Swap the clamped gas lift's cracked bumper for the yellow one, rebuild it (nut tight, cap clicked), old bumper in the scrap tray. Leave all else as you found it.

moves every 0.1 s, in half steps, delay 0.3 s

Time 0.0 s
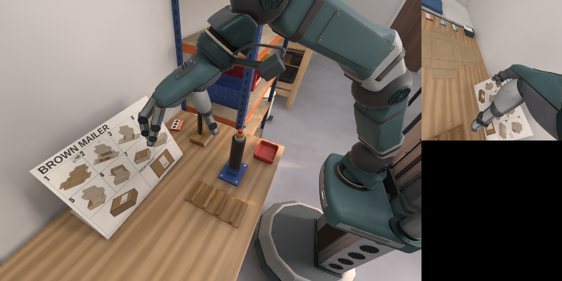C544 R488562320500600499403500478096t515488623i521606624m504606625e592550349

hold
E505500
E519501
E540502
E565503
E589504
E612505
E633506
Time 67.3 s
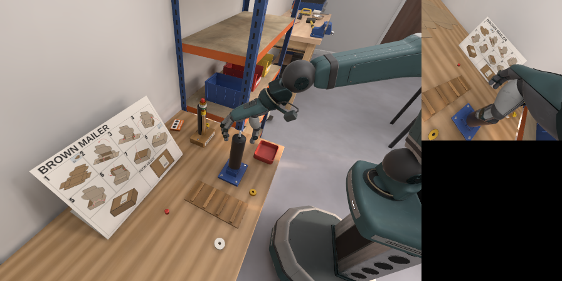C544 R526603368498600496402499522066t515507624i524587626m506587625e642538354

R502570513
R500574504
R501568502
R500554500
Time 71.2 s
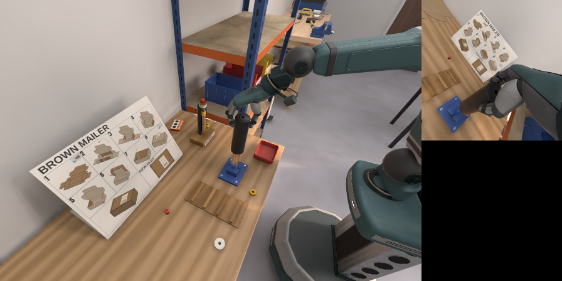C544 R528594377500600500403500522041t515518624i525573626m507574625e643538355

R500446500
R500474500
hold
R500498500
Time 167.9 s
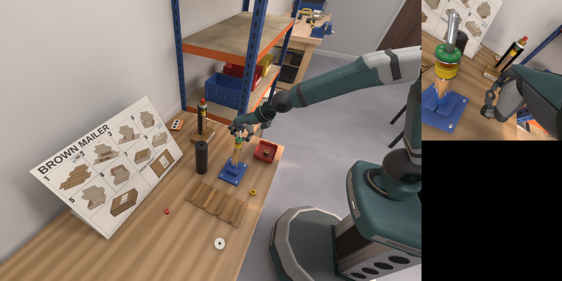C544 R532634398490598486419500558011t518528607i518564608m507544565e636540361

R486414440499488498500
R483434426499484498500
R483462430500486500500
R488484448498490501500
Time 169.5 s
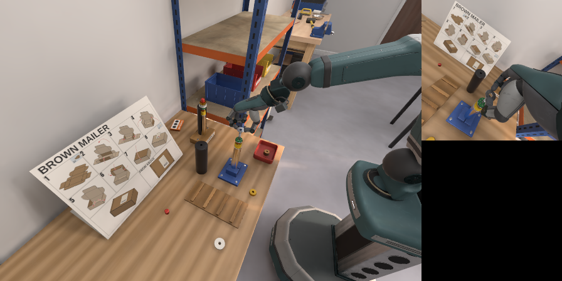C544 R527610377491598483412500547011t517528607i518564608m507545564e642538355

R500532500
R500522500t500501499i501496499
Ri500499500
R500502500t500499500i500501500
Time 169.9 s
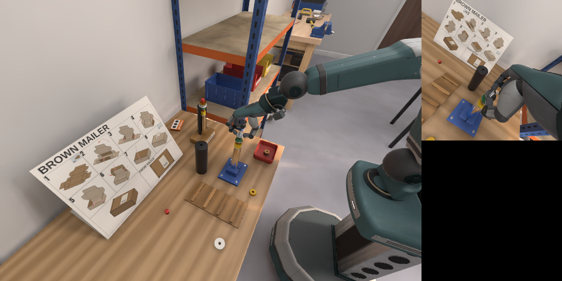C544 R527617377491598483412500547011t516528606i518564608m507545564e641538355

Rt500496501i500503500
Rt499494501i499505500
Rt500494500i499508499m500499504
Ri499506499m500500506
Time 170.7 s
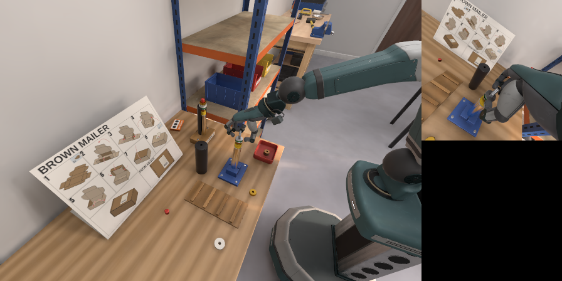C544 R527619377491598483412500547022t516521607i517572608m507544569e640539356

R500488500m500500501
R500474500
R500454500
R501442502
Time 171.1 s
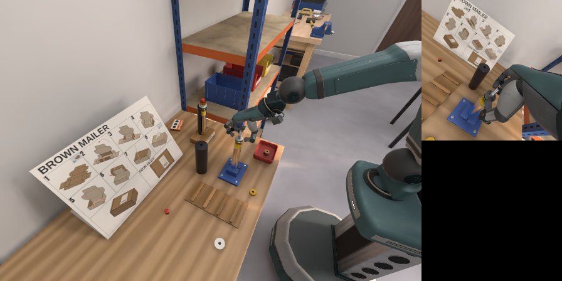C544 R527619377491598483412500547023t516521607i517573608m507544573e640538356

R500448500
R500464500
R500482500
hold
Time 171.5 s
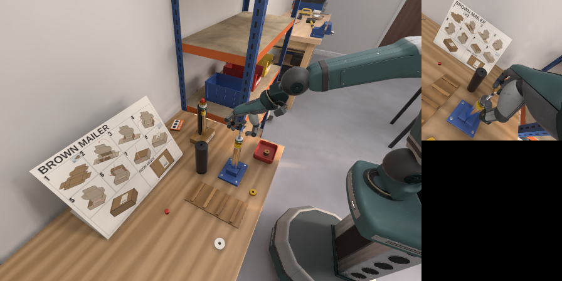C544 R527609377491598483412500547023t516521607i517573608m507544574e643538355

hold
hold
Rt500500501i500501502m500500501
Rt501495508i500507510m499501512
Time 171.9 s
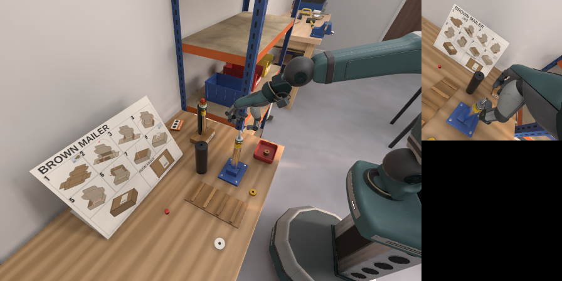C544 R527605377491598483412500547023t516521607i516573608m507544574e644538355

Rt501484516i501520517m498511533
Rt502474515i505527513m499541546
Rt499473507i507521504m501555535
Rt499484501i506510500m502543517
Rt497493499i503504499m502527502
hold
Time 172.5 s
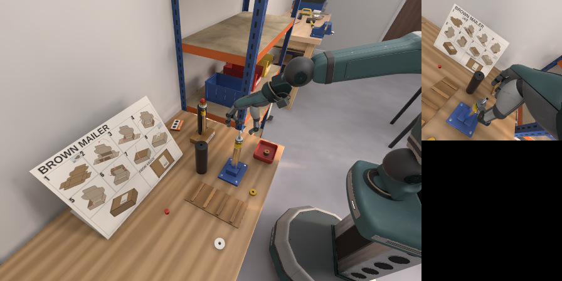C544 R527606377491598483412500547069t518500624i519599625m504568618e644538355

Rt499499500m500506499
hold
R500492500
R500478500t500503501i501502500m500499500
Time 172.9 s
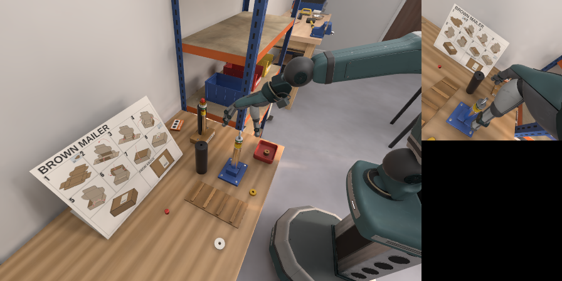C544 R527606377491598483412500547096t515488623i523602625m507606625e644538355

R487472496502496499500t500513501i501491500m500488500
R468476489506490499500
R438492484510482497500t500511500i500490499m500488500
R413504483513474496500t499500500i500502499m500499500
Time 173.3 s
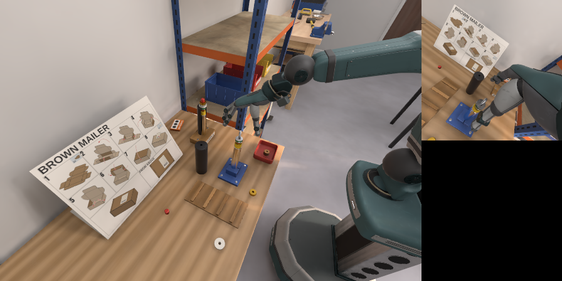C544 R527603377491598483412500547096t515490624i524602626m507605625e643538355

R402524491515474495500t500506500i500498500m500495500
R407546502513478496500t500505500i500496500m500495500
R419564513512482496500t500504500
R431574523511486499500t500502500i500499500m500498500
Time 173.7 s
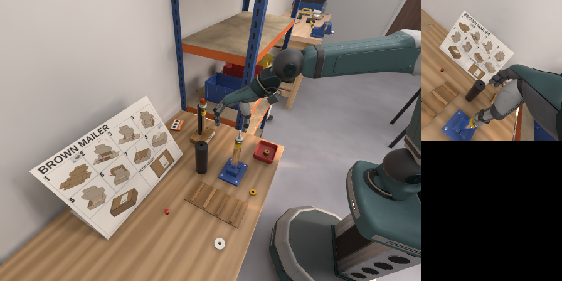C544 R513602374496599490406499533077t515501625i524593625m506594625e628543357

R447566524509490500500t500506500i500497500m500497500
R467546519504494500500t500502500i500498500m500499500
R483526511503498501500t500499500i500499500
Ri500501500
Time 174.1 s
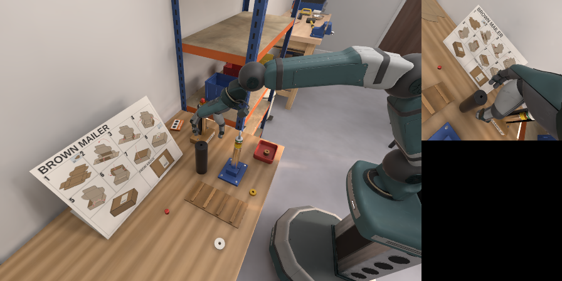C544 R497615378500600498402500521067t515506625i524588625m506588625e611553360

hold
R500498500500500500500
R500500500
hold
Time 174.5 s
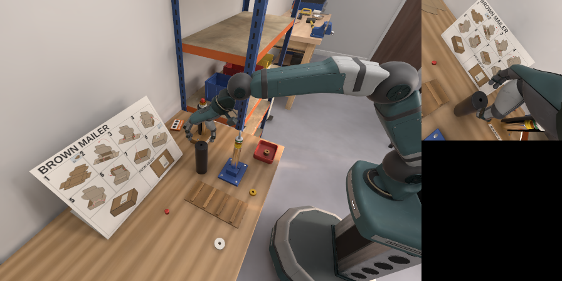C544 R493620380500600500402500520065t515507625i524587625m506587625e609555361

R502506499
R502514499
R500530500
R500542500
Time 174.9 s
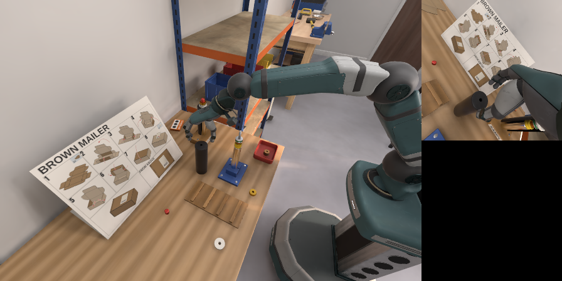C544 R493620380500600500402500520065t515507625i524587625m506587625e609555361

R500550500
R500550500
R500542500
R500532500
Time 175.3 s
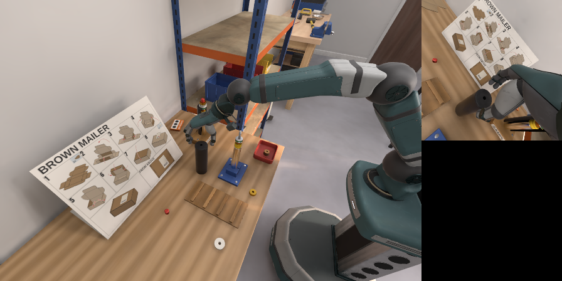C544 R494628379500600500402500520065t515507625i524587625m506587625e607556361

R500520500
hold
hold
Ri500499500m500499500
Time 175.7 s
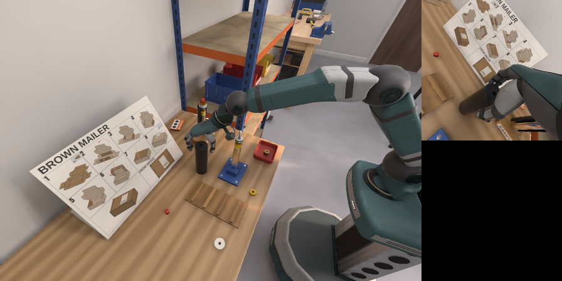C544 R493635379500600500402500520065t515507625i524587625m506587625e606557361

Rt500504500i500495500m500495500
hold
Rt500504500i500495500m500495500
Rt500504500i500495500m500495500
Rt500504500i500495500m500495500
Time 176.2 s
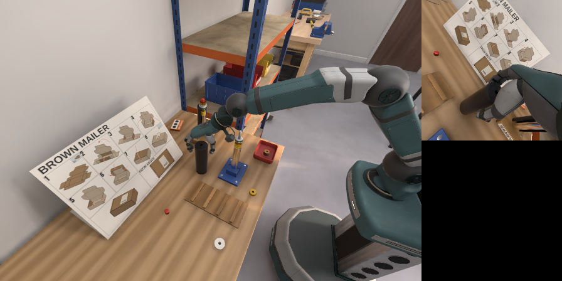C544 R493636379500600500402500520061t515509625i524584625m506584625e606557361

Rt500504500i500495500m500495500
Rt500504500i500495500m500495500
Rt500504500i500495500m500495500
Rt500500499i500499500m500499500
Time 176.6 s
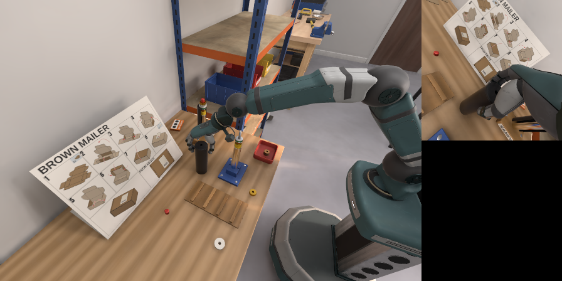C544 R493636379500600500402500520050t515513625i524578625m506578625e606557361

Rt501520496i499491498m500492497
Rt503538489i498483496m499483494
Rt505547482i497477493m499477491
hold
Rt505547481i497474493m500476491
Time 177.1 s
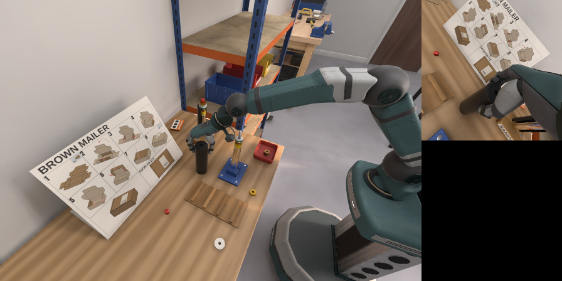C544 R493636379500600500402500520043t515517624i524574625m506575625e606557361

hold
hold
hold
R502490499
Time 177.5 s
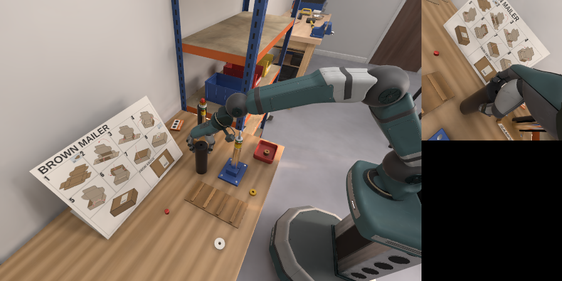C544 R493636379500600500402500520041t515518624i524574625m506574625e606557361

R502478499
R503452501
R505428502
R515402499
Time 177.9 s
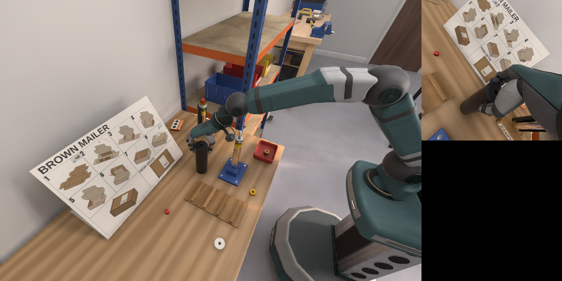C544 R494634379500600500402500520041t515518624i524574626m506574625e606557361

R528392497
R534386496
R533390499
R532390497
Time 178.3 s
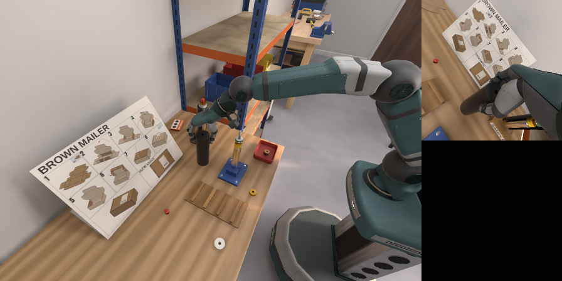C544 R497616379500600500402500520041t515518624i524574626m506574625e612552360

R534390496
R537390497500502500500
R541394497
R556406497
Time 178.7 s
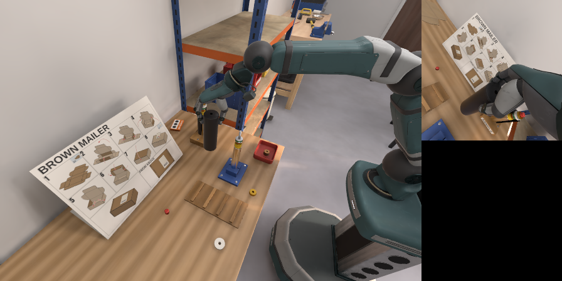C544 R504593378500600500402500520041t515518624i524574626m506574625e620547359

R572420496
R581448496500502500500
R578478495
R556516497499502498500
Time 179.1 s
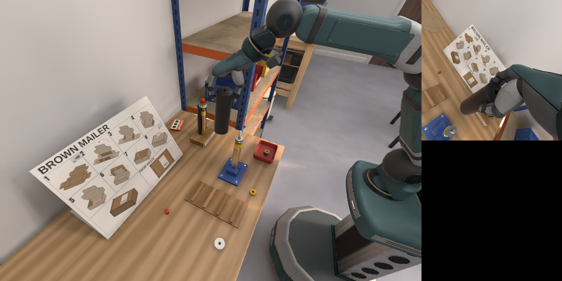C544 R515574378499600500402499521041t515518624i524574626m506574625e629542357

R532540497
R511548499
R503540501
R501520502
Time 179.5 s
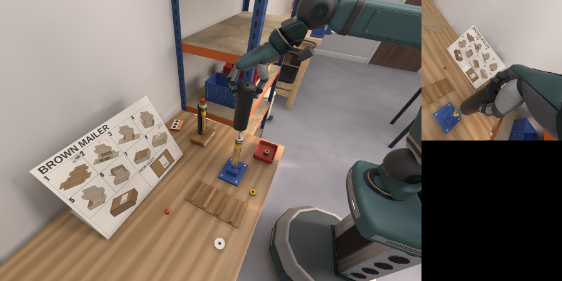C544 R527575377500600500402500522041t515518624i524574626m506574625e642538355

R500506500
hold
hold
R501506502498502501500
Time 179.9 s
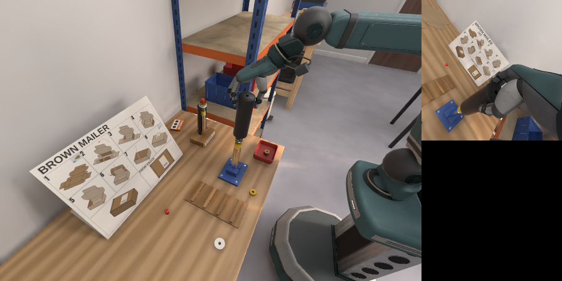C544 R528581377500600500402500522041t515518624i524574626m506574625e643538355

R501514502498504501500
R501520502496504500500
R500524500496504500500
R500530500
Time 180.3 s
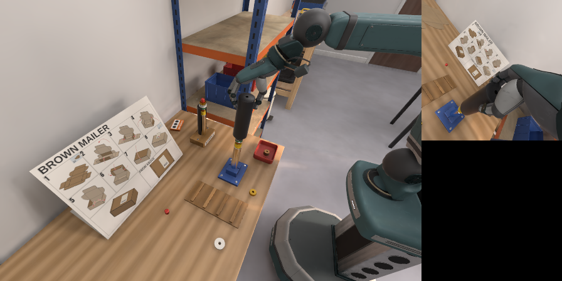C544 R528583377500600499403500523041t515518624i524574626m506574625e643538355

R500534500
R501532502500500500500
R501528502
R502516499
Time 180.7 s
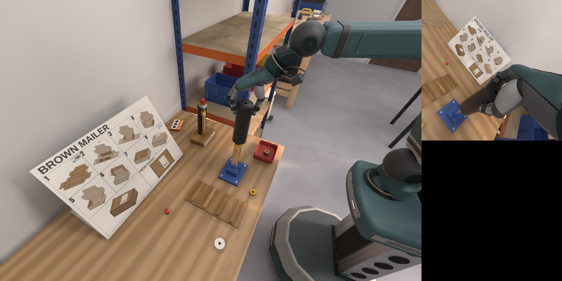C544 R527589377500600498403500525041t515518624i524574626m506574625e643538355

hold
hold
hold
R501502502
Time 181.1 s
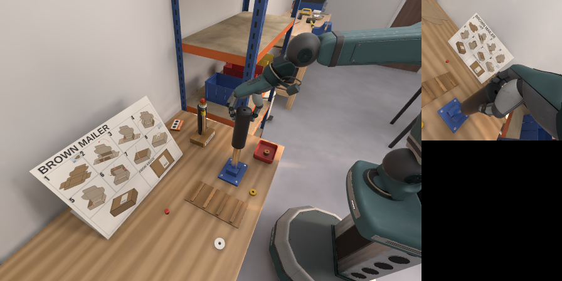C544 R527594377500600498403500525041t515518624i524574626m506574625e643538355

R501506502
R501510502
R500512500
R500510500
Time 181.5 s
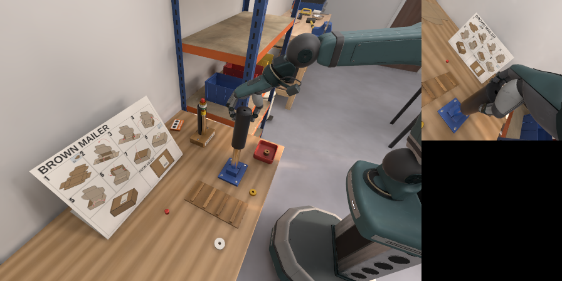C544 R528594377500600498403500526041t515518624i524574626m506574625e643538355

R500508500
hold
hold
hold
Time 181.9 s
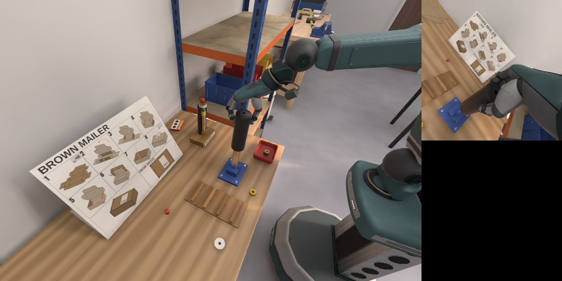C544 R527597377500600498403500526041t515518624i524574626m506574625e643538355

R502510499
R502526499
R500548500
R500562500
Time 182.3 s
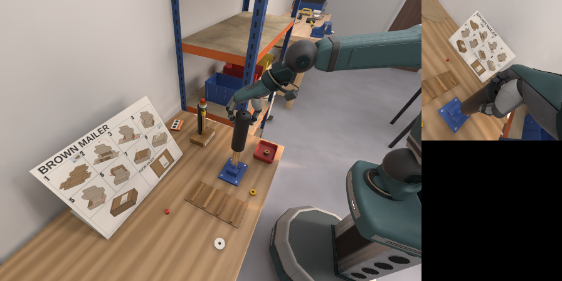C544 R528598377500600498403500526041t515518624i524574626m506574625e643538355

R500558500
R500538500
R500516500
R502504499
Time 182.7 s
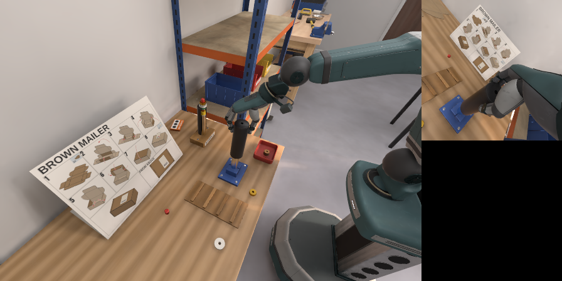C544 R527610377500600498403501526041t515518624i524574626m506574625e641538355

hold
hold
hold
hold
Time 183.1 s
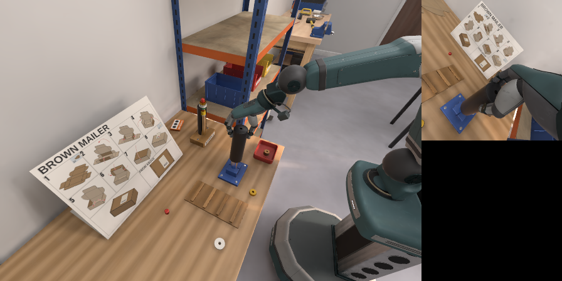C544 R527612377500600498403500525041t515518624i524574626m506574625e640538355

R501502502
R501508502
R501514502t504547481i497474492m500477492
R500514500
R500516500
R500520500
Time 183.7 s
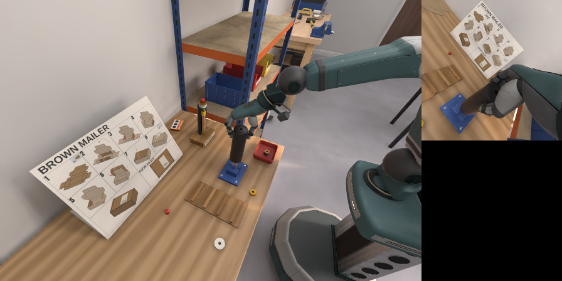C544 R527614377500600498403500526041t515518624i524574626m506574625e640539355

R500526500
R500528500
R502524499
R500514500
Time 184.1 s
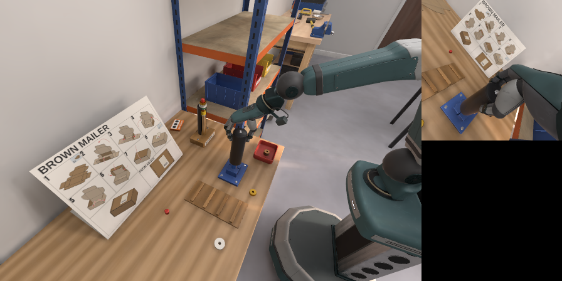C544 R527618377500600498403500526041t513518624i525573626m506574625e638539356

R500506500
hold
hold
Rt507547481m499476491
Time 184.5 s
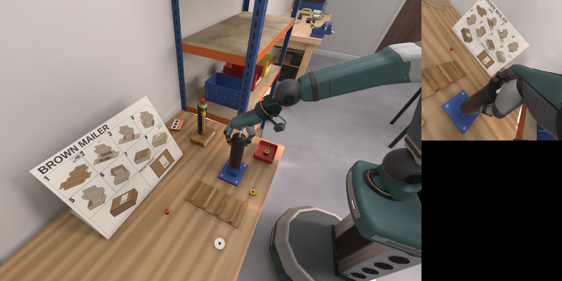C544 R527623377500600498403500525041t513518624i525573626m506574625e637539356

R501498502t505537488i497480494m500481493
Rt502513498i499493499m500493499
Rt500499500i500501500m500501500
Rt499497500i500503500m500503500
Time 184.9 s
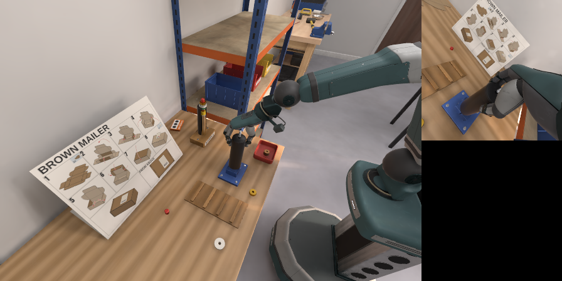C544 R527623377500600498403500526041t514518624i525573626m506574625e637539356

Rt499496500i500505500m500505500
Rt500488499i499513499m500514499
Rt501491500i499510500m500510500
Rt502496500i499505500m500504500
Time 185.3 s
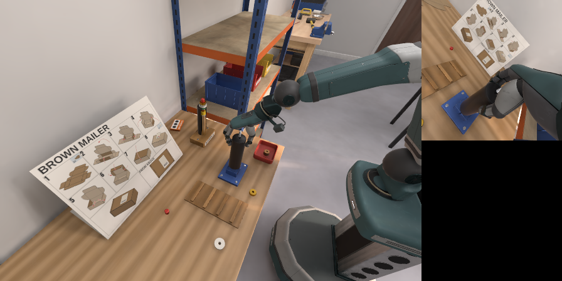C544 R527623377500600498403500526049t513514624i525577626m507578626e637539356

R502498499t501501500
R502490499t501502500i500499500
R500476500t500502500
R500452500
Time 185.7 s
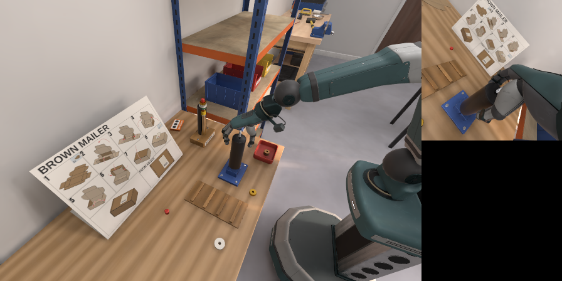C544 R527623377500600498403500526065t515506624i524586626m507586626e637539356

R500432500
R500424500
R500426500
R500444500
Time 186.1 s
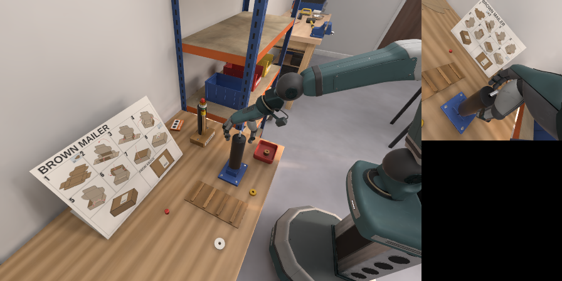C544 R528614377500600498403500526063t515508624i524586626m507586626e640539355

R500464500
R500484500
R500494500
hold
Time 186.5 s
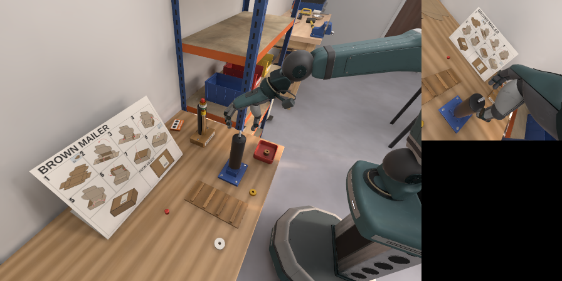C544 R528602377500600498403500526063t515508624i524586626m507586626e642538355

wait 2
Rt500498500i499503500m499494498
Rt500492501i496510501m498481489
Rt500485500i494516499m499463470
Rt500484499i493515498m501466456
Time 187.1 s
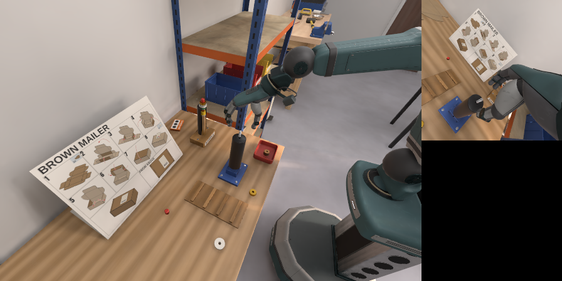C544 R528601377500600498403500526063t515508624i524586626m507586626e642538355

Rt500488498m502481463
hold
hold
Rm500500498
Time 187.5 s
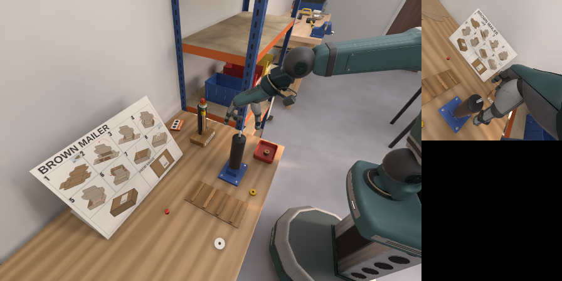C544 R528601377500600498403500526069t515491624i517604624m506545586e642538355

R499500498t500505501i499495501
R496504487498500501500t500512501i499489501
R493510472498498501500t500514501i500485499
R488522448496494502500t500512497i500487494
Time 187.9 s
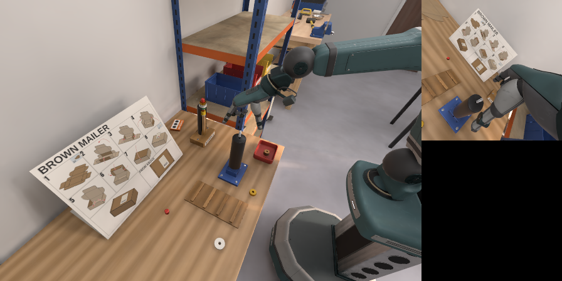C544 R527601377500600498403500526070t515489623i515604624m506544575e642538355

R481532427495492503500t500511491i501486483
R479540412494490501500t501513483i501489485
R477548409494490501500i500497493
R478554411494490501500t500504492i500498497
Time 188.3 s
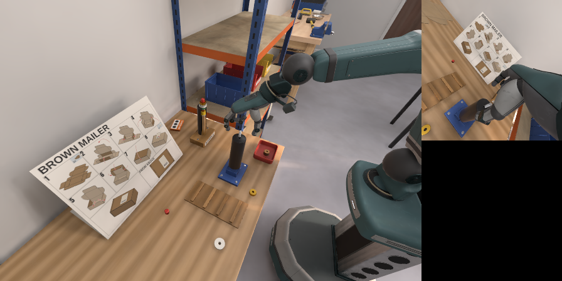C544 R525605367499600495402500522042t515507621i515583617m506544574e641538354

R480560414495490503500t499501500i500498499
R481566418495490503500t500510499i502489495m500500497
R481570422494492501500t500506498i500496498m500500499
R482572424496492500500t501513495i501491497m500500498
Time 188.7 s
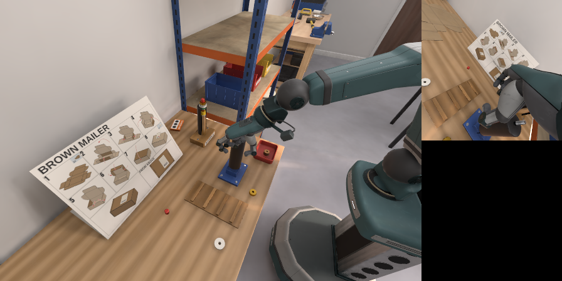C544 R520616349499600491401500515030t516515608i516577608m506544574e635540351

R482570424496490502500t500496499i499506502m500500502
R482570424496490502500
R482572424496492500500i499507502
R480572425496494500500
